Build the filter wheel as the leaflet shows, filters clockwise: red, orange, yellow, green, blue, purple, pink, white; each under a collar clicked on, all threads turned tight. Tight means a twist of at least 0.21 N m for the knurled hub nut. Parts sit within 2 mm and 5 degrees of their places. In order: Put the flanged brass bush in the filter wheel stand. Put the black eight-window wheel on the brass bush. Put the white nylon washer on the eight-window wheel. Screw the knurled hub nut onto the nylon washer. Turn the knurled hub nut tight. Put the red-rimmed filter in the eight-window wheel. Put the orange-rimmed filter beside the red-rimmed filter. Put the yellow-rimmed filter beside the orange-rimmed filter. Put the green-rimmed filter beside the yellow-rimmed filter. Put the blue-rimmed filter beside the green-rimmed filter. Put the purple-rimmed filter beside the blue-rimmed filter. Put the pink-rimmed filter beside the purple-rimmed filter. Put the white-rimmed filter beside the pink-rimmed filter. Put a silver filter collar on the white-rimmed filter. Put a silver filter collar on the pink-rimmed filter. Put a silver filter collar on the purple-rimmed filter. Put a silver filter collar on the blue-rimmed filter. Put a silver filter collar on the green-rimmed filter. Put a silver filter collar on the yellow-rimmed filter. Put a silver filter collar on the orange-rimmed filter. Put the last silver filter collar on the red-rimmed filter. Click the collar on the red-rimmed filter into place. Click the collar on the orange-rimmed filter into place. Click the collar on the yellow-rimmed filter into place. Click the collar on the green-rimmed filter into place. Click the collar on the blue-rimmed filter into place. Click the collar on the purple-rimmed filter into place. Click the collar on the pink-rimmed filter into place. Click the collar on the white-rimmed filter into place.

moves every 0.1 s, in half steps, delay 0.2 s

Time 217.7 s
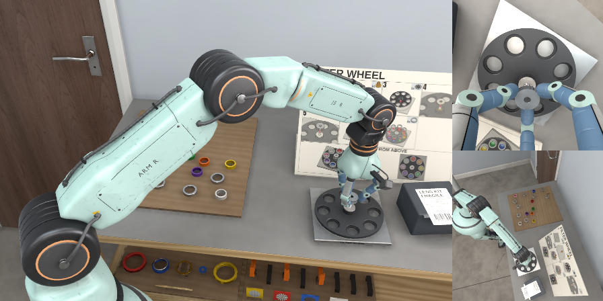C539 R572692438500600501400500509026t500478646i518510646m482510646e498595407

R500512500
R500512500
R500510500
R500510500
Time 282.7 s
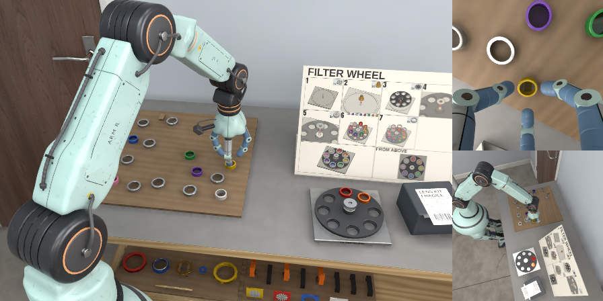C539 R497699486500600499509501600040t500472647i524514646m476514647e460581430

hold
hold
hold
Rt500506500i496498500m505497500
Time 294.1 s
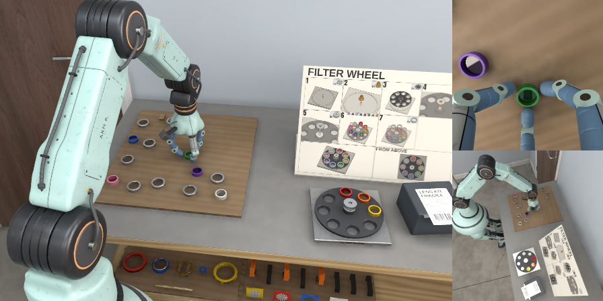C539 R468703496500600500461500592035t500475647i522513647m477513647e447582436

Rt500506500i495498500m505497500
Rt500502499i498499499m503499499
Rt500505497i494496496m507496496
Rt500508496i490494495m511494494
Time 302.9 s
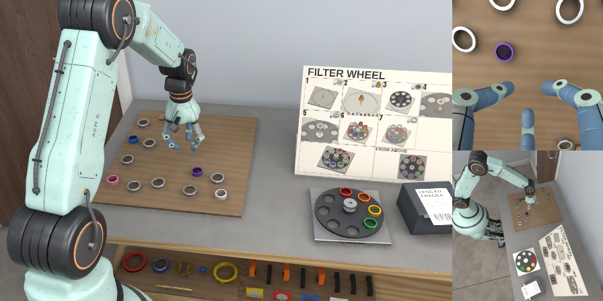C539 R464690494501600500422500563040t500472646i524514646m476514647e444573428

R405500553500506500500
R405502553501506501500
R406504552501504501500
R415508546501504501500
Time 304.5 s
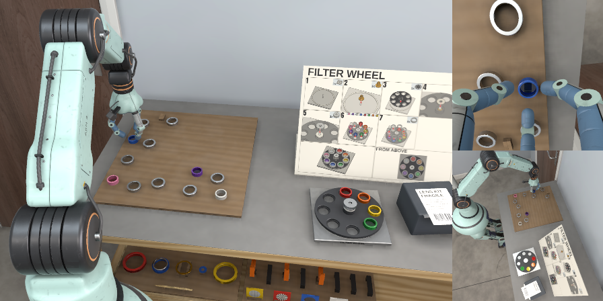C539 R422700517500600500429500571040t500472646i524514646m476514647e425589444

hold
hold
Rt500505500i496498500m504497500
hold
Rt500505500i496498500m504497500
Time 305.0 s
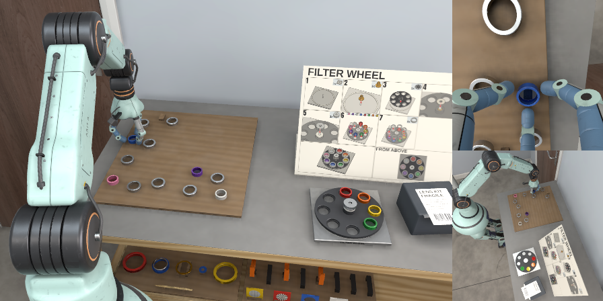C539 R422703517500600500429500571040t500472646i524514646m476514647e425591445

Rt500505500i496498500m505497500
Rt500505500i496498500
Rt500501500i498499500m505497500
Rt500502499i497498498m504498498
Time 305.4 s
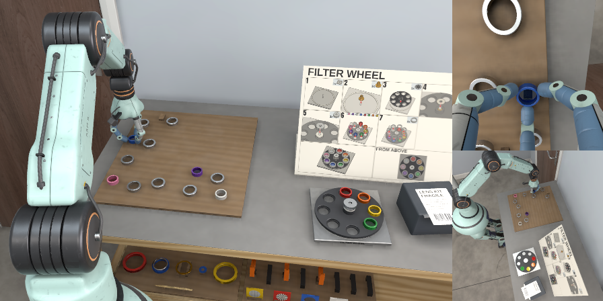C539 R422703517500600500429500571029t500478647i520512647m481511647e425591445

Rt500506497i492495496m508496496
Rt500510496i488493494m511494494
Rt500509496i489494495
hold
hold
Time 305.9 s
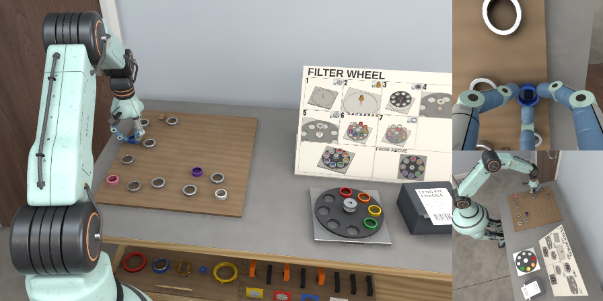C539 R422703517500600500429500570026t500479646i519511646m482510647e425591445

hold
R500492500
R500482500
R501464499
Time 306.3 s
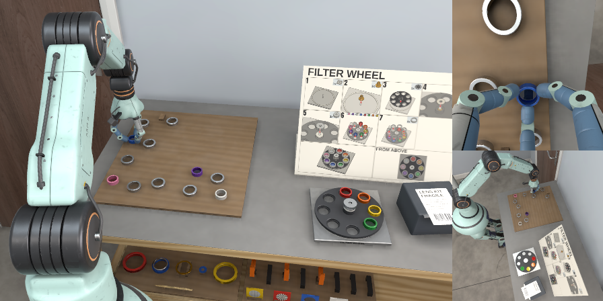C539 R422703517500600500429500571026t500479646i519511646m483510646e425591445

R509452492
R538452476500502500500
R568460459
R584476449499504501500
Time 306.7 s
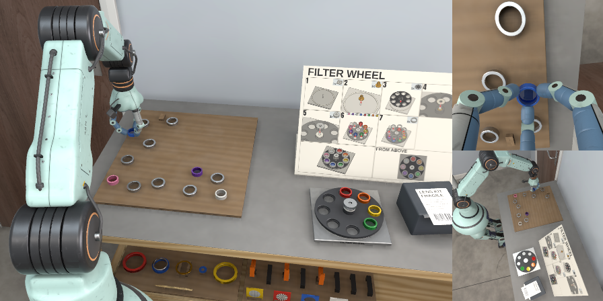C539 R424695516500600500429500571026t500479646i519511646m483510646e426587442

R588492445499504501500
R590500444499504499500
R590502444499504499500
R590500444500504500500
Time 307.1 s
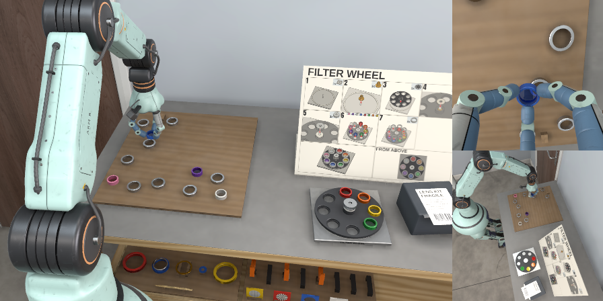C539 R442691504499600500431499572026t500479646i519511646m483510646e433578434

R591500445500504500500
R591500445499504499500
R591500442499504499500
R591500442499504499500
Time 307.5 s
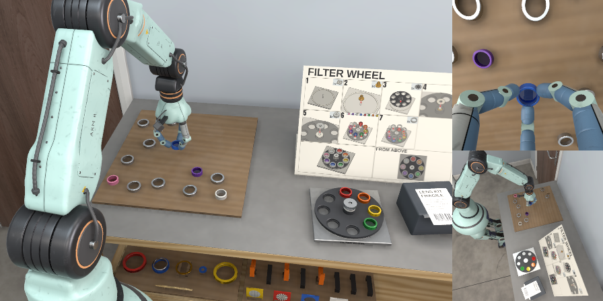C539 R462691492499600501433499574026t500479646i519511646m483510646e441573428

R591500445499504499500
R593500444499504499500
R590500444
R590500444500504500500
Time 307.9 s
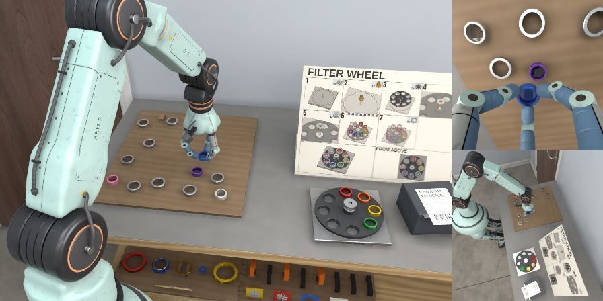C539 R482691479500600500436500576026t500479646i519511646m483510646e449570422

R591500445
R593500444499504499500
R591500445499504499500
R591500445499504499500
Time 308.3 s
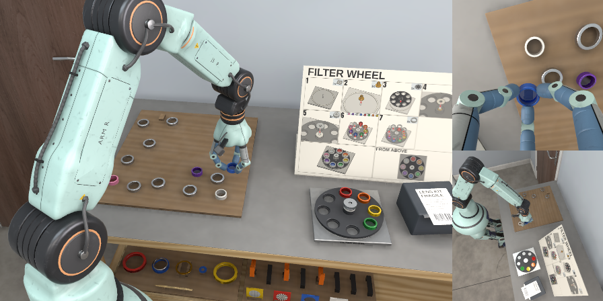C539 R502691466499600501437499578026t500479646i519511646m483510646e458570418

R593500444499504499500
R591500445499504499500
R591500445
R593500444501504499500
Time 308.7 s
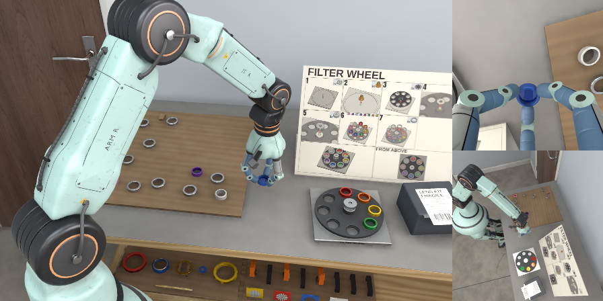C539 R522691454499600500440500580026t500479646i519511646m483510646e468572414

R591502442
R590500444499504499500
R591500445499504499500
R593500444499504499500i490493495m510493495
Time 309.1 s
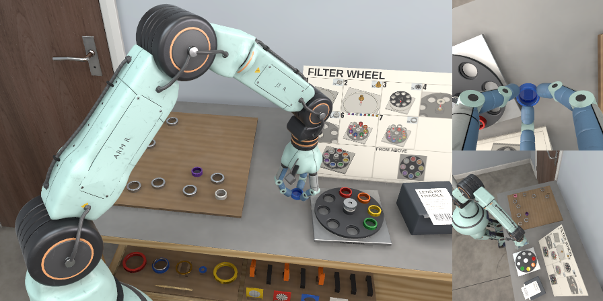C539 R542691441499600501442499581026t500479646i519511646m483510646e479576409

R590502447499504499500
R578502452501504499500
R564500460501504499500
R548500472499504499500
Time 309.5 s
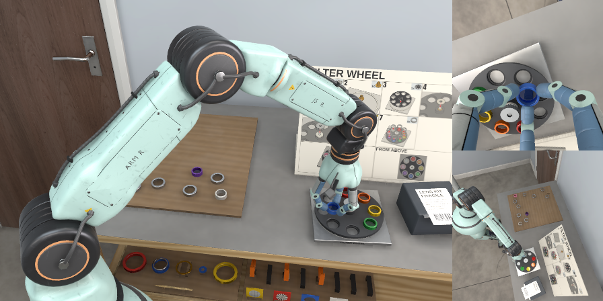C539 R562691429499600500444500583026t500479646i519511646m482510646e490583404

R532500481499504499500
R514500492
hold
R500500500
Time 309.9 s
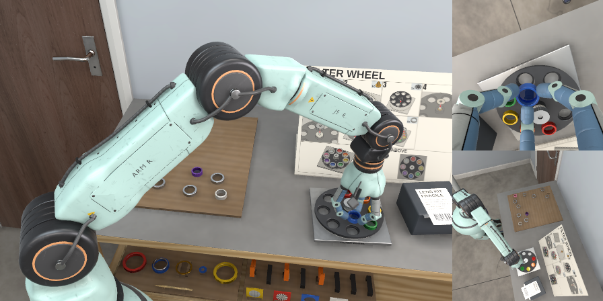C539 R571691423500600500447500585026t500479646i519511646m482510646e496589400

hold
R500502500
R501514499
R503526500
R503536500
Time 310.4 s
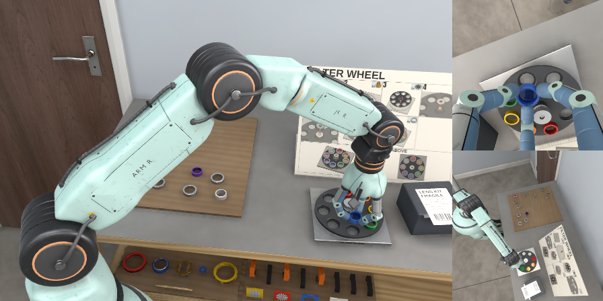C539 R571691423500600500447500585026t500479646i519511646m482510646e497589400

R500540500
R499534499
R500520500
R501508501
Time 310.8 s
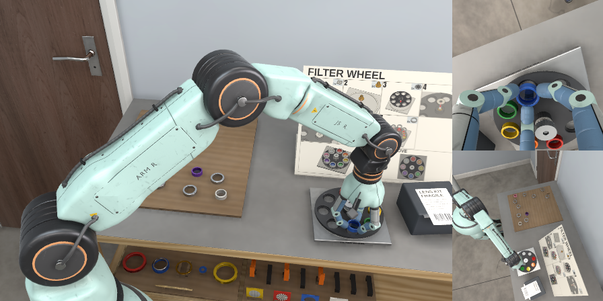C539 R571699423500600500447500585026t500479646i519511646m482510646e499593401

hold
hold
Rt500506498i492496497m508495497
Rt500502499i497498499m503498499
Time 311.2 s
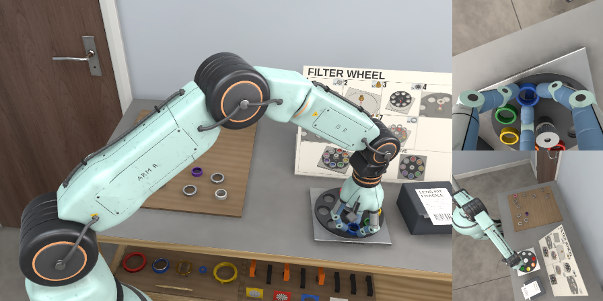C539 R571701423500600500447500585026t500479646i519511646m482510646e500594401

Rt500499500i501500500m499501500
Rt500497500i503501500m497502500
Rt500495500i504503500m495503500
Rt500495500i505503500m494504500
Ri503502500m495503500
Ri501501500m496502500
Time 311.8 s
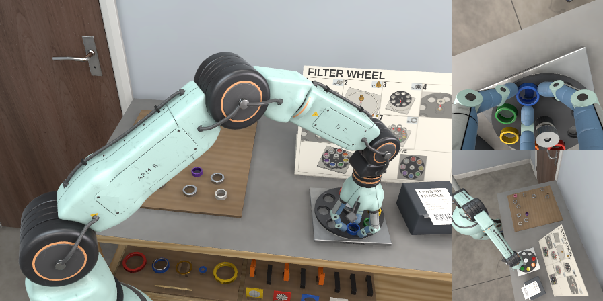C539 R571701423500600500447500585032t500476647i522512646m480511646e500594401

R500498500
R500484500m499500500
R497466500m501500500
R487456507
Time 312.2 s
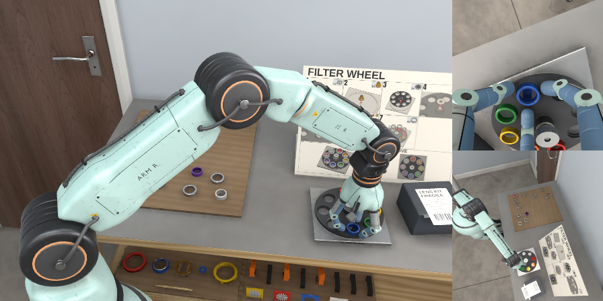C539 R571701423500600500447500585040t500472647i524514646m475514646e500594401

R473456515
R444472531
R418486547
R405496553
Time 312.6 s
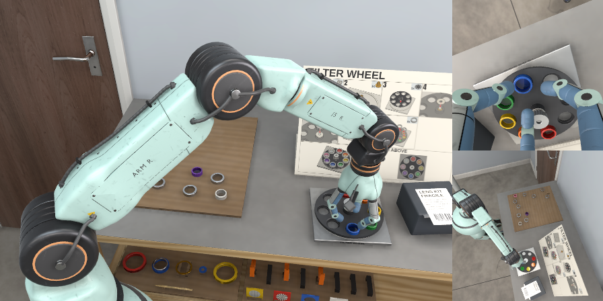C539 R569692424500600500447500585040t500472647i524514646m476514646e496588401

R403498552
R403500552
R406500552
R405500553
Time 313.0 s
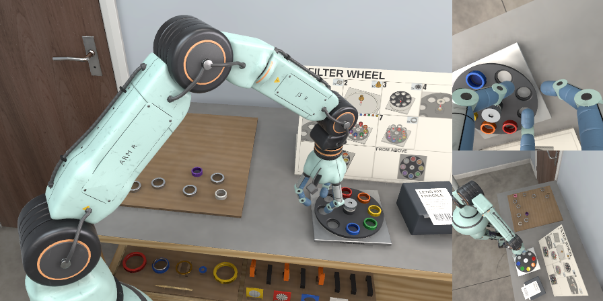C539 R549691436501600500447500585040t500472647i524514646m476514646e483579406

R405500553
R406500552501498501500
R406500552
R406500552
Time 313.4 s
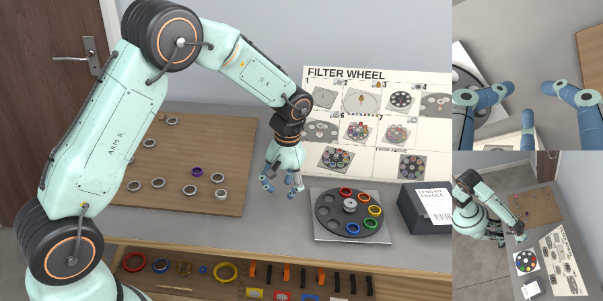C539 R528691447501600500447500585040t500472647i524514646m476514646e472573411

R405498553
R406500552499500501500
R406500552
R406502552
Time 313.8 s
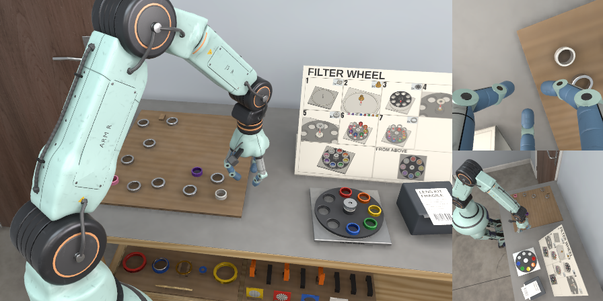C539 R508691459501600500446500584040t500472647i524514646m476514646e461569414

R406504552501498501500
R415508546
R426510541
R448510529
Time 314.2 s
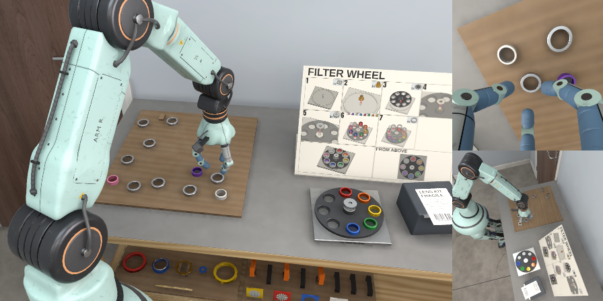C539 R487691471500600500446501584040t500472647i524514646m476514646e452568418

R467508520
R484504509
hold
hold
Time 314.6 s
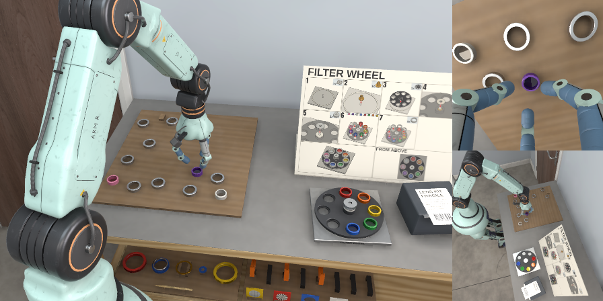C539 R475693478500600500446500584040t500472647i524514646m476514646e447570422

hold
R501526499
R501550499
R500550500
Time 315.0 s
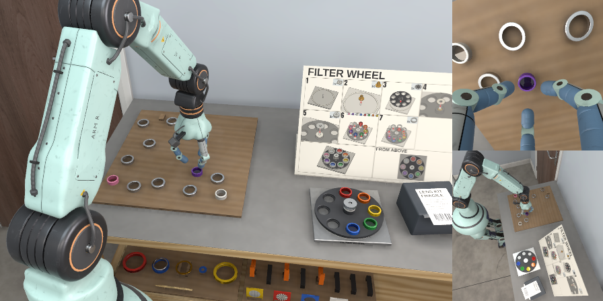C539 R474693478500600500445500584040t500472647i524514646m476514646e447570422

R500534500
R500518500
hold
hold
